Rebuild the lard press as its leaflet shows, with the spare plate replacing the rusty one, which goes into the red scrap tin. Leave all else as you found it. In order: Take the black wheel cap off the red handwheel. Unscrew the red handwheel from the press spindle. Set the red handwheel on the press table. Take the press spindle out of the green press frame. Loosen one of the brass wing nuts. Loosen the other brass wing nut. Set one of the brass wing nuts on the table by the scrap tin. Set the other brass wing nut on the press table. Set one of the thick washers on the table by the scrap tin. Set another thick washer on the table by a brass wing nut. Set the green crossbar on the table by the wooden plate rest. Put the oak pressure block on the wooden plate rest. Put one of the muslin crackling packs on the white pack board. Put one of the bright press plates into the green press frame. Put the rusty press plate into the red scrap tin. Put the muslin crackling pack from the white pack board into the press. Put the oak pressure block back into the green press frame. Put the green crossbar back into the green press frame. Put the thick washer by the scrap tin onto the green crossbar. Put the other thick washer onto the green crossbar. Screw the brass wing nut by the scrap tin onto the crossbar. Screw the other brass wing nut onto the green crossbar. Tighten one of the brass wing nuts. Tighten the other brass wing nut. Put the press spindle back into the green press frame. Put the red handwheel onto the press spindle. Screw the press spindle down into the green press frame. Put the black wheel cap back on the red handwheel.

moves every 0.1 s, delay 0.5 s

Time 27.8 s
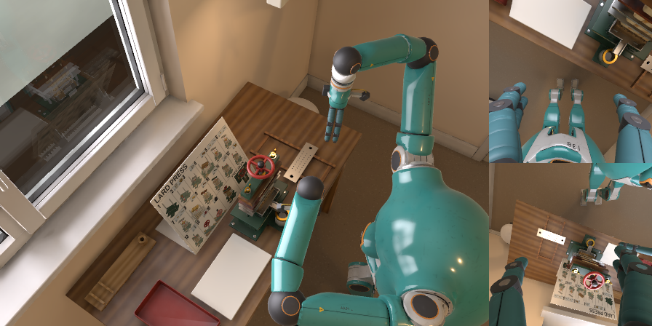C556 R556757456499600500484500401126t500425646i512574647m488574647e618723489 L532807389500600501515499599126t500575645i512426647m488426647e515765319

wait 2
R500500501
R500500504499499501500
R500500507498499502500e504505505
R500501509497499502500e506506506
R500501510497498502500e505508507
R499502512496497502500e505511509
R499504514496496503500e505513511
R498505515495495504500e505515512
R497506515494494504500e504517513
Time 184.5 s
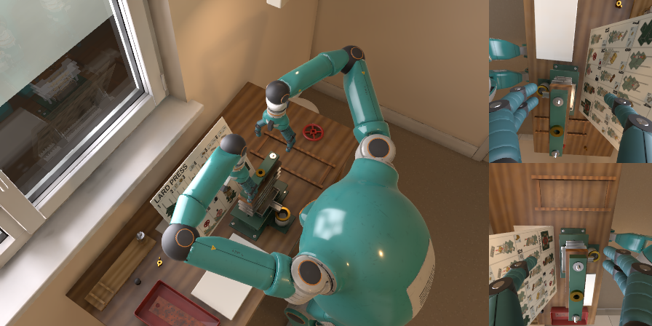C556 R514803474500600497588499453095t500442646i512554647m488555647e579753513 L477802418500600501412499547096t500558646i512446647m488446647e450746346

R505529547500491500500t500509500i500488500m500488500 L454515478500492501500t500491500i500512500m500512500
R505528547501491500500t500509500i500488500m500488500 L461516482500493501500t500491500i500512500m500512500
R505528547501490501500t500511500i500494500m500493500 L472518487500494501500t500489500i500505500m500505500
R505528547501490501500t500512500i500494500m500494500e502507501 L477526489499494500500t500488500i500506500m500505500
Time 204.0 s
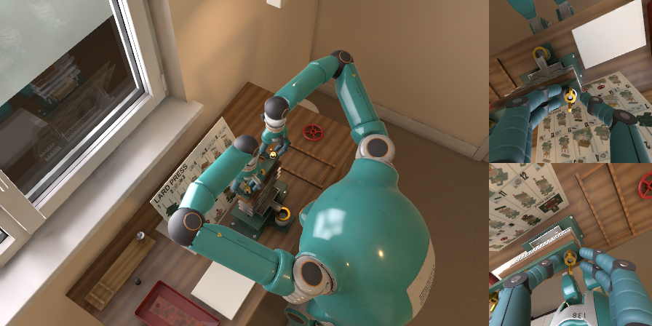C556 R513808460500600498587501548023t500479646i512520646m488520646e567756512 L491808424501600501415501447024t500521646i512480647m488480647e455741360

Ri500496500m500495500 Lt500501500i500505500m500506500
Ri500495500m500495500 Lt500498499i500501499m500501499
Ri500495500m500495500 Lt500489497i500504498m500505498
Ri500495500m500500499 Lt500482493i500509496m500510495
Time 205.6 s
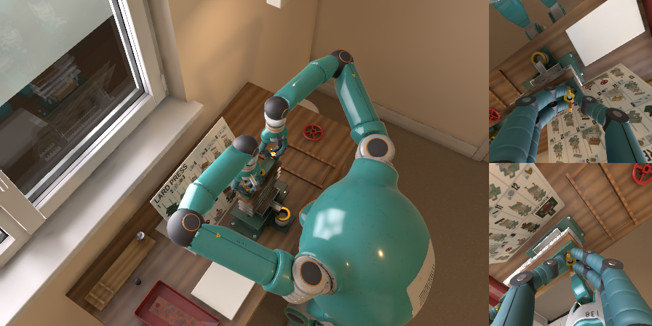C556 R513808460500600499598501519006t500485645i512507646m488509646e567755511 L491808424501600501403502475005t500513645i512489646m488492646e454744360

R500500499500524500500t500515493i500492496m500484493 L500500498500525500500
R499500499500509500500t500517492i500492496m500482492 Li500517493m500508497
Rt500518492i500492496m500481491
hold
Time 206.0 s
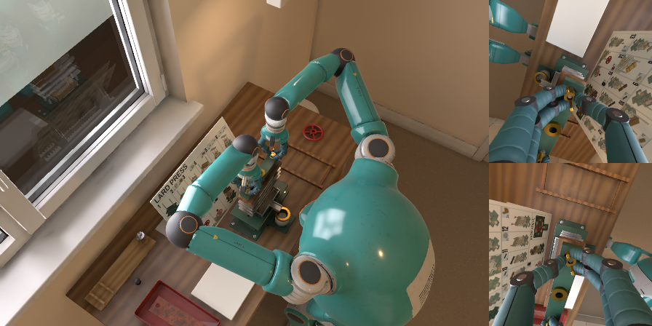C556 R513808460499600499591500459005t500486645i512506645m488510647e568752511 L491808425501600500406501535005t500513645i512488647m488494645e452747361

Rt500513494i500494497m500485493 Lt500486494i500513495m500506498
R499499499t500504498i500498499m500495498 L500499498t500495498i500504498m500502499
Rt500499500i500501500m500501500 Lt500501500i500499500m500499500
R499498499500500500500t500498500i500502500m500502500 L500498498t500502500i500498500m500498500
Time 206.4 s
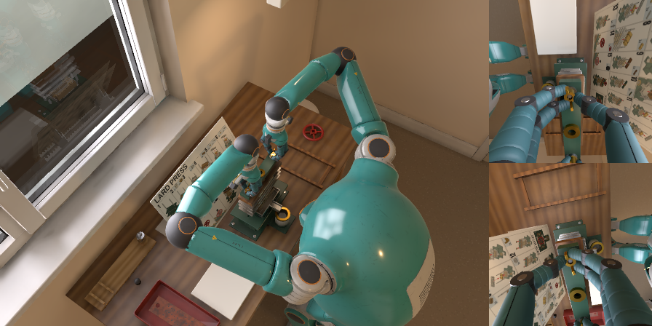C556 R513808460499600499575500434005t500486645i512505645m488511647e568751511 L491808425501600501420501560005t500513645i512488646m488494645e452748361

R499496499t500497500i500503500m500503500 L500496498t500503500i500497500m500497500
R499486499t500496500i500504500m500504500 L499486498t500503500i500496500m500496500
R500476500t500492500i500513500m500509499 L498476499t500508500i500493500m500488500
R503474505t500496500i500512501 L491474499500497500500t500506500m500488500
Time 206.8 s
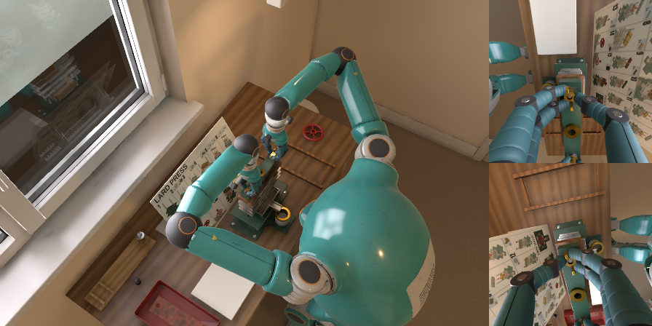C556 R513808460499600499575500434006t500485645i512506645m488511647e568751511 L491808425501600501420501560006t500514645i512488647m488493646e452748361

R507479511m500505500 L482480497500492500500t500503500m500491501
R514494520500499500500 L466488494500488500500i500498500
R520510529500498499500t500496500i500506500m500505500 L452495492500486500500t500503500i500495500m500496500
R524522535500498499500t500487500i500514500m500513500e543509508 L445501490499484500500t500508500i500491500m500492500
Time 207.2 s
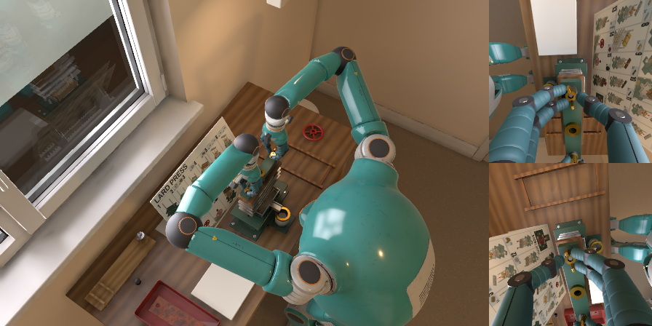C556 R513803460499600499575500434014t500481645i512510645m488515647e568749510 L491804424501600501421500561014t500518646i512484647m488489646e453746360

R525528537500498500500t500480500i500521500m500520499 L445504490499484500500
R525531537500498500500t500475500i500525500m500525500 L446506490500484501500i500495500
R526533537500498500500t500474500i500527500m500527500 L445506490500484501500
R525533537501498500500t500479500i500521500m500521500 L445505490500484501500
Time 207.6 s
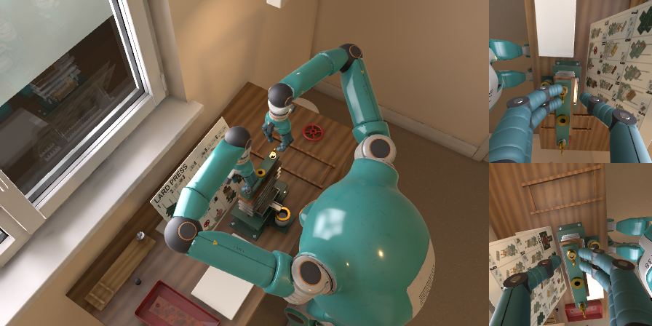C556 R517798466499600499576500435026t500478645i512521646m488521647e579750512 L480797422501600501413501550026t500522646i512479647m488479647e451745352

R525533537501498500500 L445505490500484501500
R525533536500498500500 L445505490500484501500
R525533536 L446505490499483500500e499504501
R525533537500498500500 L445505490499483501500e499503506
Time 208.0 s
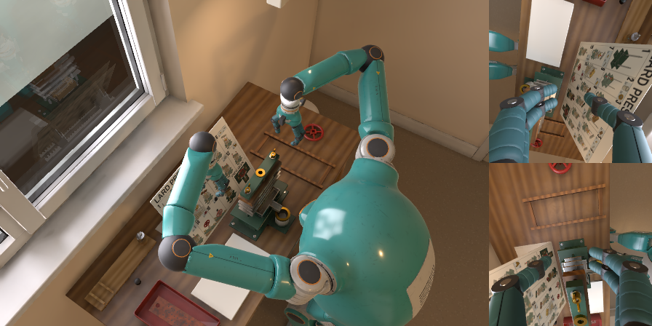C556 R528810482499600499578500437072t500454646i512544647m488544647e599754513 L456798418501600501404501527042t500530646i512471647m488472647e449748344

R524532537 L446505491500484501500e498505510
R524532537501498500500 L446506491500484501500
R525534537 L448509491500485501500
R525533537500499500500 L458511494500487501500
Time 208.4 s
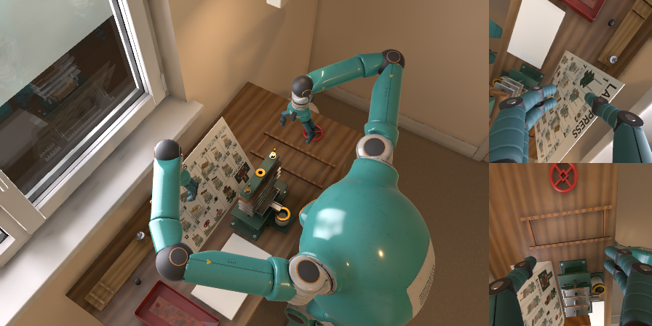C556 R538823496499600499579500439105t500438646i512560647m488560647e610756511 L435800414501600501400501507042t500530646i512471647m488471647e448751341

R524534535500498500500 L469518495500489501500
R523536534 L477530497500488502500
R520538530501498500500 L483540498500488502500
R514536519 L490549499500491501500
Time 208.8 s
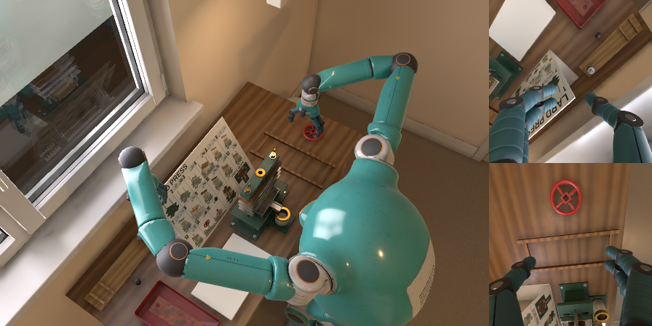C556 R550839515500600499581500442105t500438646i512561647m488561647e620756508 L408803409501600500402501479042t500530646i512471647m488471647e447754348

R507530509 L496554500500494500500
R502517503 L500556500
R500506501 L500555500
L500546500
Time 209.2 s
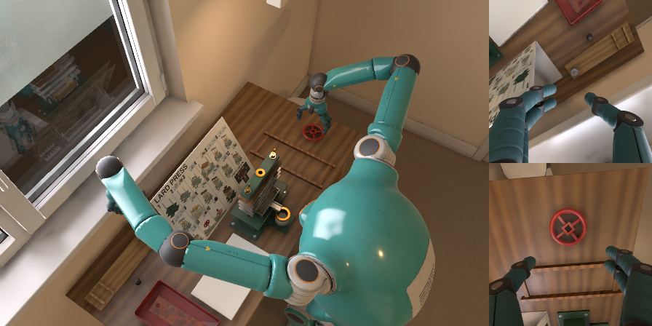C556 R561854530500600499583499444106t500438646i512561647m488561647e620759509 L395813406500600500408500461042t500530646i512471647m488471647e447761354

L500536500
L500520500
hold
hold
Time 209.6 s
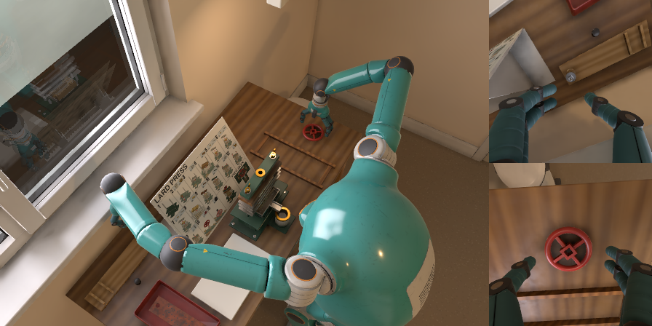C556 R563865534500600500583500445106t500438646i512561647m488561647e618762511 L394837406501600500411500454042t500530646i512471647m488471647e445773354

hold
R499506500 L500511500
R498513501 L500522500
R499518501e489507505 L500526500
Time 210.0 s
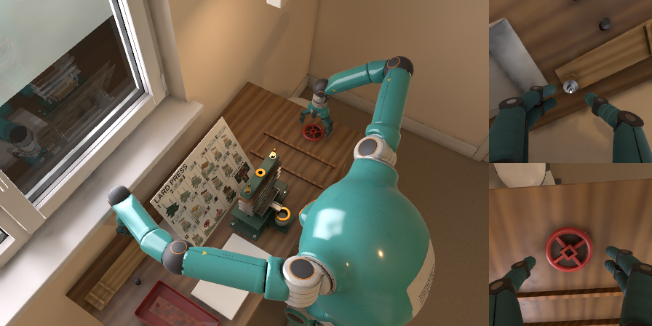C556 R563865534500600500583500445106t500438646i512561647m488561647e618762511 L394849406500600500411500454042t500530646i512471647m488471647e445778355

R500518501 L499522501
R500512500 L500515500
R501508499500499500500 L500507500500501501500
L500502500
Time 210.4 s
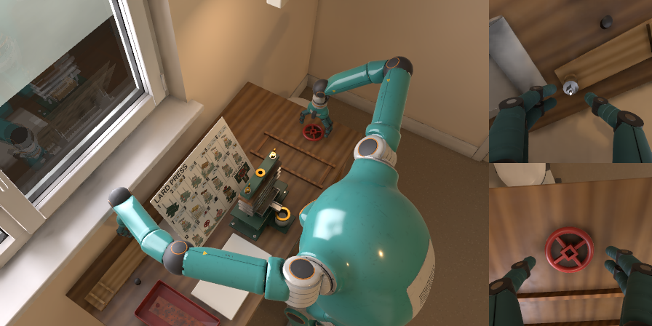C556 R563868534500600500583500445106t500438646i512561647m488561647e616763511 L394854406501600500411500454042t500530646i512471647m488471647e446781356

L500501500500500500500
hold
Rt500506500i500496500m500496500 Lt500495500i500505500m500504500
Ri500495500 Lm500505500
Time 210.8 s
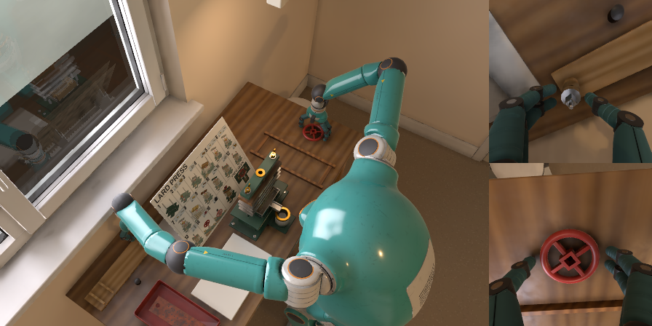C556 R563873534500600500584500445106t500438646i512561647m488561647e613765513 L394861406500600500411500455042t500530646i512471647m488471647e446785357

Rm500496500 Lt500494500i500505500m500505500
Ri500495500m500496500 Lt500494500i500505500m500505500
Rt500501500i500495500m500496500 Lt500494500i500505500m500505500
Rt500502500i500495500m500495500 Lt500494500i500505500m500505500
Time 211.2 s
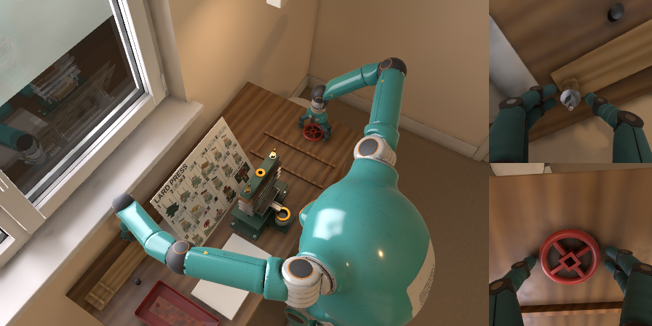C556 R563874534500600500584500445105t500438646i512560647m488560647e613765513 L394861406500600500411500455042t500530646i512471647m488471647e446785357

Rt500503500i500495500m500495500 Lt500499500i500505500m500505500
Rt500503500i500495500m500495500 Li500501500m500505500
Rt500499500i500501500m500495500 Lt500493498i500504499m500504499
Rt500505500i500496500m500496500 Lt500481493i500511496m500510496
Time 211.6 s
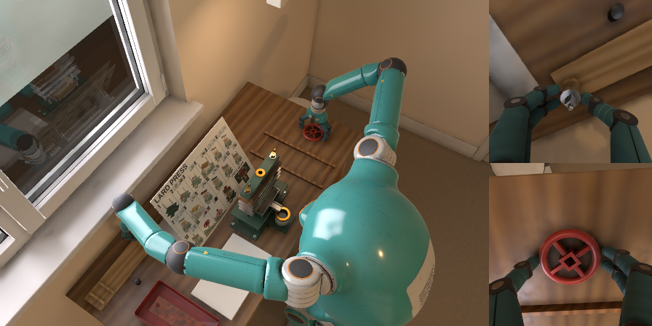C556 R563874534500600500584500445093t500444646i512554647m488555647e613765513 L394861406500600500411500455027t500522646i512478647m488478647e446785357

Rt500517500i500487500m500489500 Lt500473488i500518493m500517493
Rt500529498i500479499m500480499 Lt500473486i500521491m500520491
Rt500530498i500477499m500478499 L500497500t500473487i500522491m500521491
R500497500t500531496i500475498m500476498 L500485500t500474487
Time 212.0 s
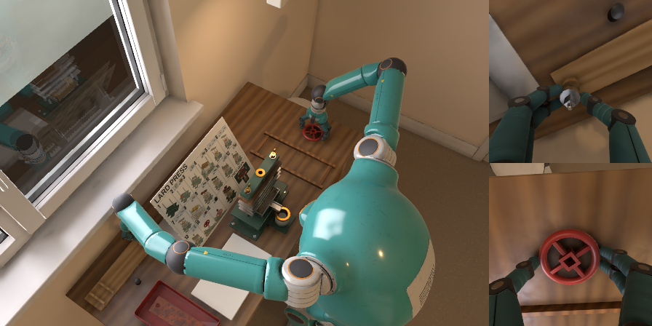C556 R563874534500600500584500445089t500445646i512551647m488551647e613765513 L394861406500600500411500455024t500522646i512480647m488482647e446785357

R500491500 L500470500
R497476497t500531496m500476498 L500457500
R494462493 L501451500
R490453489 L500448499
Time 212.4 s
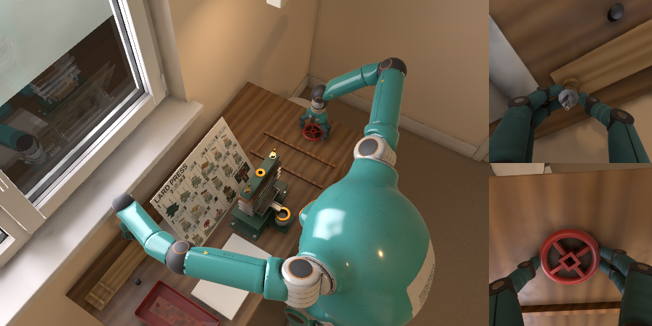C556 R563874534500600500584500445085t500447646i512550647m488550647e613765513 L394861406500600500411500455020t500518645i512481647m488482647e446785357

R487452486 L501448499
R484452485 L503447501
R484452484 L505446502
R484452483 L511446504
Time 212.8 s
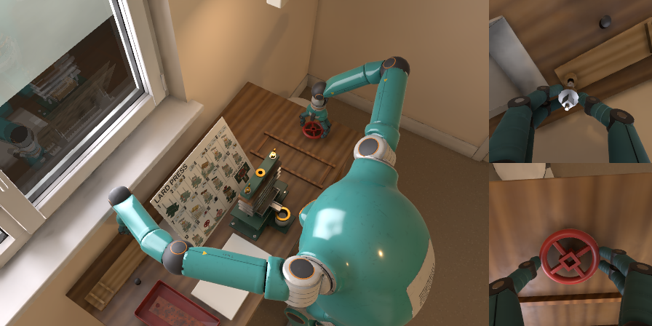C556 R561864533500600500584500445085t500448645i512550647m488549647e617761511 L394844406500600500411500455020t500518645i512481647m488482647e445776354

R484452483 L516447505500501500500
R484453483 L519448506
R483453483500500500500 L520450506e507472500
R483453483 L519457506
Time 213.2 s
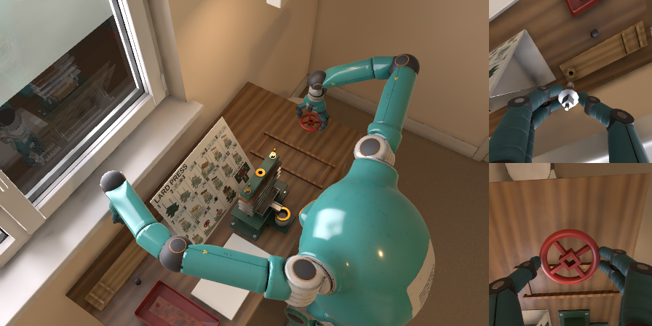C556 R555843526500600500584500445085t500448645i512550647m488549647e621756508 L395821407500600500411500455020t500518645i512481647m488482647e446764353

R484452483 L517465505
R484452483 L518480506500501499500
R483453483 L522492507
R483453484500500499500e477493506 L533497511
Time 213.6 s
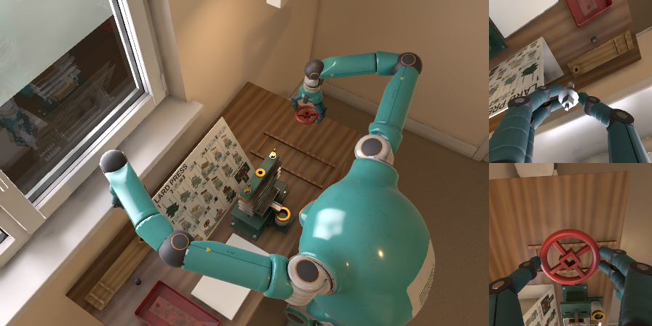C556 R548822519500600500584500445085t500448645i512550647m488549647e621754507 L402799409500600500410500456020t500518645i512481647m488482647e448752352

R484453484 L545496515
R487460486 L551496517
R490471489500500500500 L553497517
R494484494 L553496517500501499500
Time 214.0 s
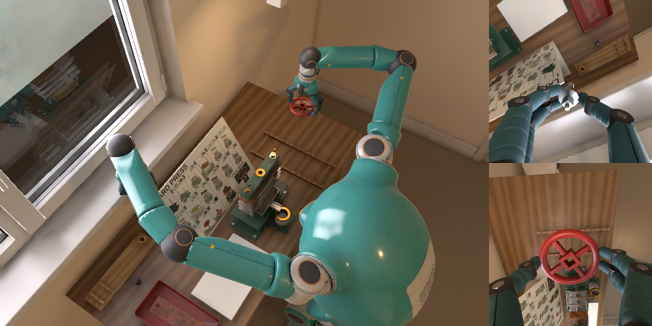C556 R541802511499600500584500445085t500448645i512550647m488549647e615753509 L411789412500600500410500456020t500518645i512481647m488482647e450747351

R498494498 L552496517t500475488
L553496517
R500500500 L553496517
L553496517e510487517
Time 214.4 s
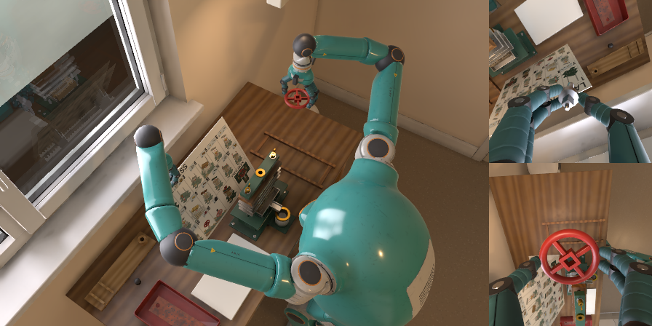C556 R535785505500600500584500445085t500448645i512550647m488549647e605750511 L432788419500600500410500456020t500518645i512481647m488482647e451744349

L553497517500501499500e511488520
L553496517
L553496517
L553496517500501500500
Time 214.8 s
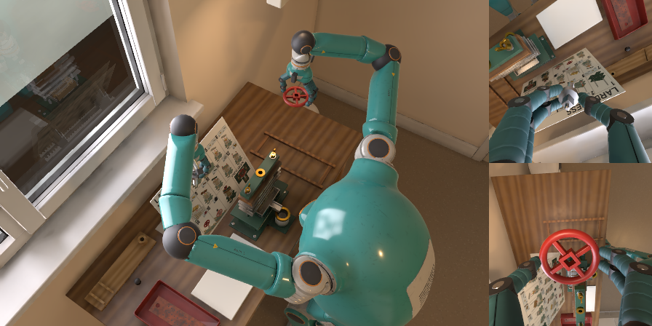C556 R534783504500600500584500445085t500448645i512550647m488549647e604750511 L455786426500600500410500457020t500518645i512481647m488482647e453741354

L551499517
L548504516
L542509513
L527515508
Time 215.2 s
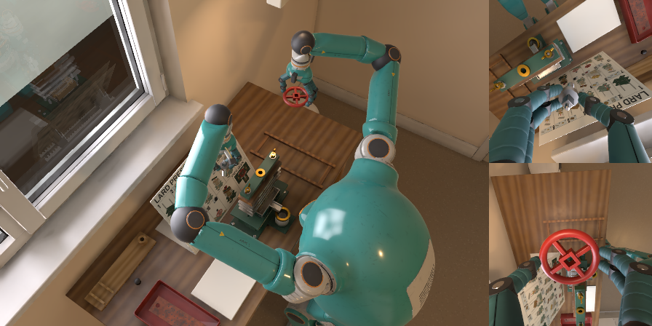C556 R534784504500600500584500445085t500448645i512550647m488549647e604750511 L478784434501600500409501458020t500518645i512481647m488482647e458736363

L512519504
L502514501
hold
hold
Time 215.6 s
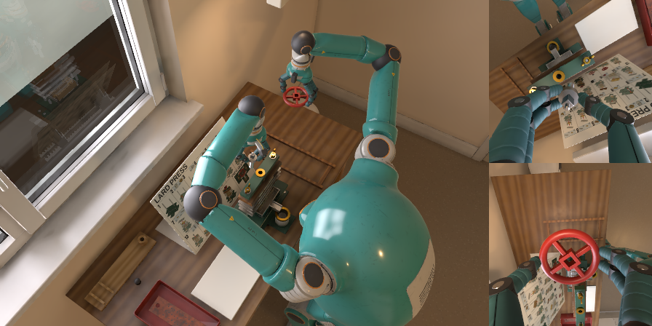C556 R534784504500600500584500445085t500448645i512550647m488549647e604750511 L498786441500600500409500459020t500518645i512481647m488482647e466733375

hold
L498506499502501497500
L497513499503501494500
L497513499502500495500
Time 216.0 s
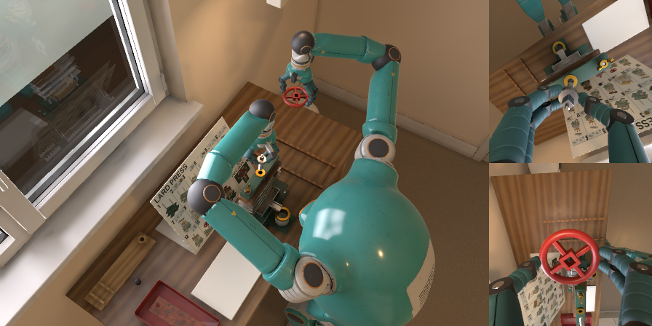C556 R534784504500600500584500445085t500448645i512550647m488549647e604750511 L501791442501600500409501459020t500518645i512481647m488482647e466735377

L499509499
L500508500
L500508500
L500505500
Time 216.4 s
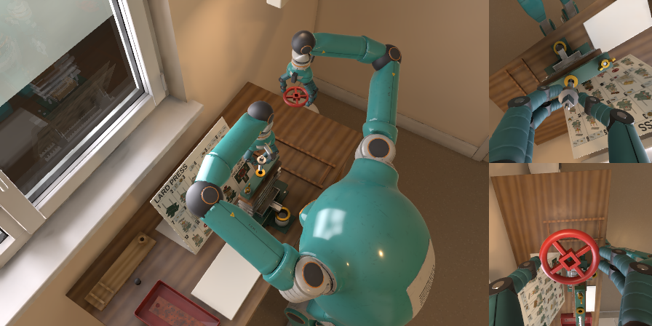C556 R534784504500600500584500445085t500448645i512550647m488549647e604750511 L501794442505600502409506460020t500518645i512481647m488482647e463738375

hold
hold
hold
L500504500
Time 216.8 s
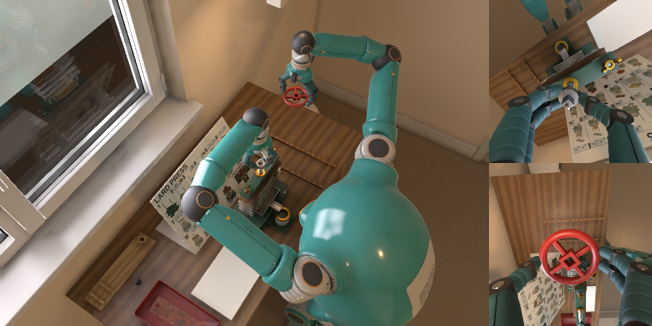C556 R534784504500600500584500445085t500448645i512550647m488549647e604750511 L501798442507600503409507459020t500518645i512481647m488482647e462740375

L500508500500504500500
L500507500500523500500
L500503501501543501500
L500503501501553501500
L501503501501555501500
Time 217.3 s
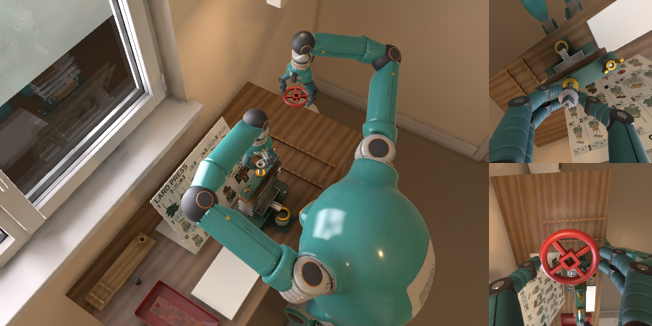C556 R534784504500600500584500445085t500448645i512550647m488549647e604750511 L501799442507600503409507459020t500518645i512481647m488482647e461741375

L501503501500556500500
L501503500500555500500
L501503500501555501500e501509507
L502503500501556501500
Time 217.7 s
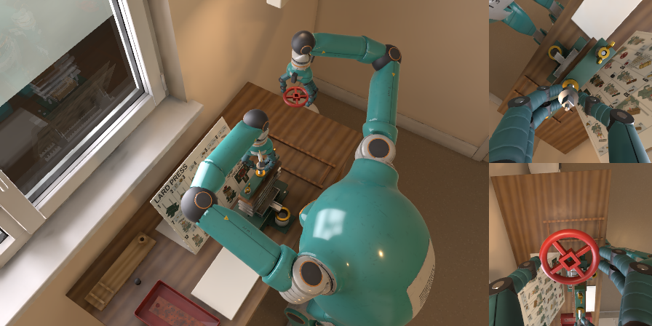C556 R534784504500600500584500445085t500448645i512550647m488549647e604750511 L501800442506600501401506511020t500518645i512481647m488482646e461745377

L502503499501555500500
L501503499501555500500
L501503499501556501500
L501503498501556501500
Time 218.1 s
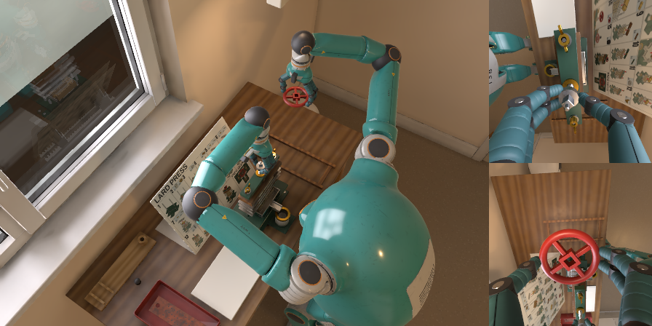C556 R534784504500600500584500445085t500448645i512550647m488549647e604750511 L501801442504600498440504580020t500518645i512481646m488482646e461750381

L501503498501555500500
L501503498500555500500e499504500
L500503498501556501500e499494496
L500503498501556501500
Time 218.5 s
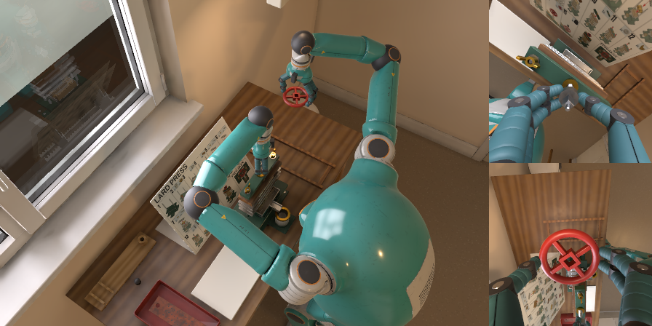C556 R534784504500600500584500445085t500448645i512550647m488549647e604750511 L502801442501600498517502598020t500518645i512481646m488482646e461754383

L499503498501556500500
L499503498500555500500
L499503498500555500500
L499503498501555500500e496508497
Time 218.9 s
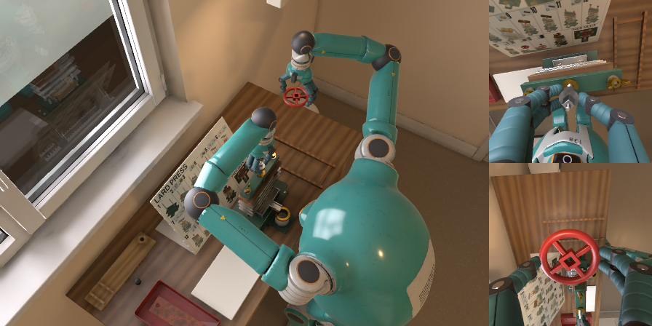C556 R534783504500600500584500445085t500448645i512550647m488549647e604750511 L502801442498600500584502555020t500518645i512481646m488482646e461754383

L498503498501555500500e496501494
L498503499501556500500e496498493
L498503499501556500500
L498503499501556500500
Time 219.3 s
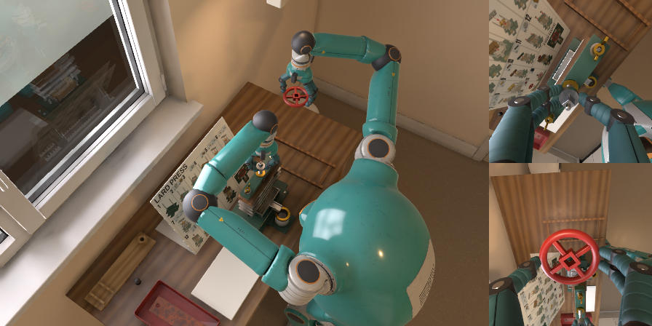C556 R534784504500600500584500445085t500448645i512550647m488549647e604750511 L502801442498600503597503476020t500518645i512481646m488482646e459758382

L498503500500556501500t500475489i500522491m500521491
L499503500500551501500
L499500500500533500500
L499498500
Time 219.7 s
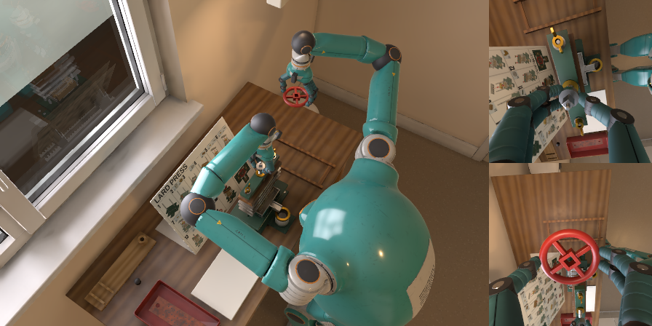C556 R534784504500600500584500445085t500448645i512550647m488549647e604750511 L501801441501600506549505413020t500518645i512481646m488482646e458758380

L500498500
hold
hold
L500499500501499500500t500487495i500511496m500511496
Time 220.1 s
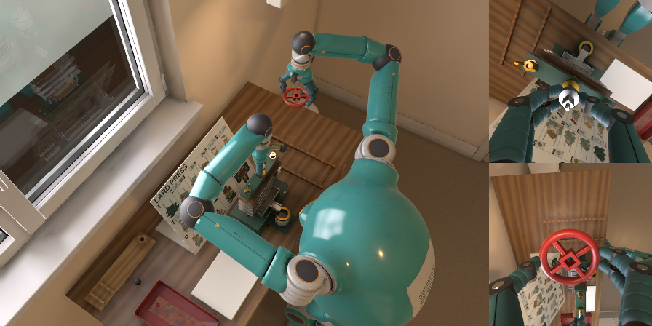C556 R534784504500600500584500445085t500448645i512550647m488549647e604750511 L501801441503600506483506402020t500518645i512481646m488482646e457762380

L500499501501494500500t500501500i500501500m500501500
L500499501500476499500t500501500i500499500m500499500e500493498
L500500501499457498500t500502500i500497500m500497500
L500501501498447497500t500502500i500496500m500496500
L500500501498445497500t500505500i500494500m500494500
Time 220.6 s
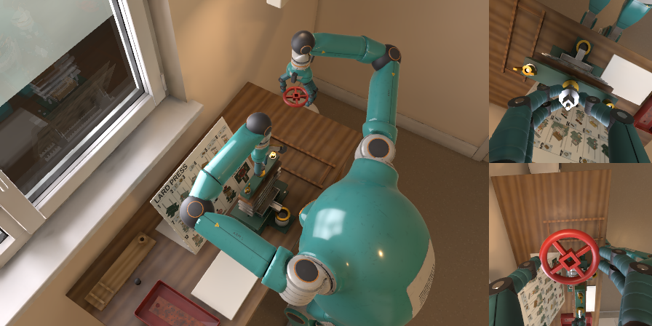C556 R534783504500600500584500445085t500448645i512550647m488549647e604750511 L501801441503600506482506402020t500519645i512481646m488482646e457762381

L500500501498445497500t500505499i500496500
L501500500499446497500t500504499
L500501499499446497500t500501500i500499500m500498500e501490497
L500500499498445497500
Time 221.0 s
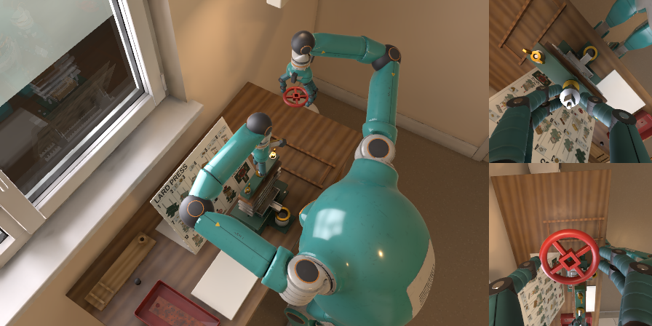C556 R534784504500600500584500445085t500448645i512550647m488549647e604750511 L501801442503600506536504407027t500523646i512478647m488479646e457759380

L500500500498445497500
L500500501498445497500
L500500500498445498500
L500500499498446498500e502487496
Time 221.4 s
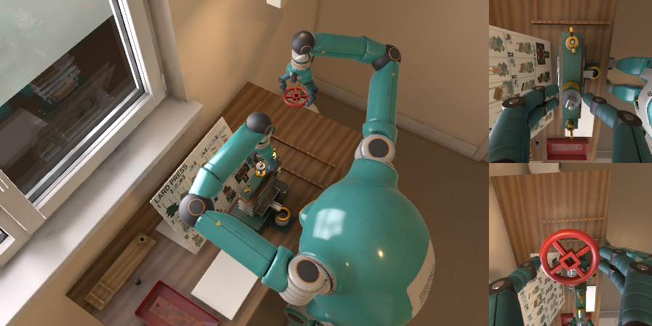C556 R534783504500600500584500445085t500448645i512550647m488549647e604750511 L501801442504600506592499461036t500528645i512474647m488475647e458756379

L500500500499446497500
L499500500499446497500
L500500500498446497500
L500500500498446497500
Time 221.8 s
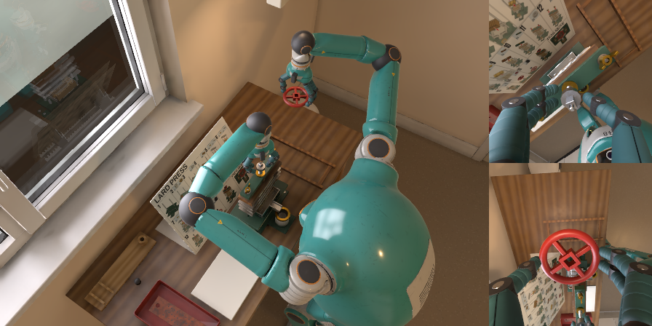C556 R534784504500600500584500445085t500448645i512550647m488549647e604750511 L501801442503600506591495542036t500527646i512474647m488474647e458752378

L500499500498446498500e505486498
L500500500498446498500
L500499500499445497500
L500500500499445497500
